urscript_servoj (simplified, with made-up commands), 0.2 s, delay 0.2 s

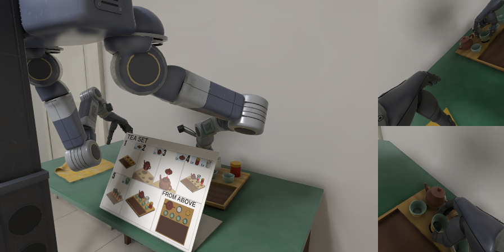R joints 30 67 -106 73 55 -32 45, 565 -40 60, -8 22 -97, 94 34 0, 38, tips 15 19 124, 24 72 126, 6 73 126, -10 42 56, -22 42 51. L joints -34 20 69 117 9 -98 -45, 422 289 156, 0 0 -100, -98 17 0, 96, tips 15 12 123, 21 -106 124, 4 -106 125, -13 -107 122, -28 -104 102. Torso joints 633. Base. Camera -285 -604 470, 79 56 -22, 58 -81 0
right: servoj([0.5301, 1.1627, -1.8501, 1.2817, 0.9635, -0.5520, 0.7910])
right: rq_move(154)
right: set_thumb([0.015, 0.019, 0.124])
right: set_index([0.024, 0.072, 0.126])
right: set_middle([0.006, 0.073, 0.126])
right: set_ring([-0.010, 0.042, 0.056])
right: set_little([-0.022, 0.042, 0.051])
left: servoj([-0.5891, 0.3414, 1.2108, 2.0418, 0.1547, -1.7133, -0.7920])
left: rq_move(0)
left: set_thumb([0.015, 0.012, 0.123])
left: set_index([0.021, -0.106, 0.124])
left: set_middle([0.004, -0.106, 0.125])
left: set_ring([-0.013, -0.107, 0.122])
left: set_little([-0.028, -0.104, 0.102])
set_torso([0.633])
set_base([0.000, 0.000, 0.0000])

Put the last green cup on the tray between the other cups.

right: servoj([0.5172, 1.1353, -1.8515, 1.2532, 0.9434, -0.5354, 0.7907])
right: rq_move(194)
right: set_thumb([0.016, 0.040, 0.120])
right: set_index([0.023, 0.061, 0.124])
right: set_middle([0.006, 0.062, 0.123])
right: set_ring([-0.010, 0.042, 0.057])
right: set_little([-0.022, 0.042, 0.050])
set_base([0.000, 0.000, -0.0001])
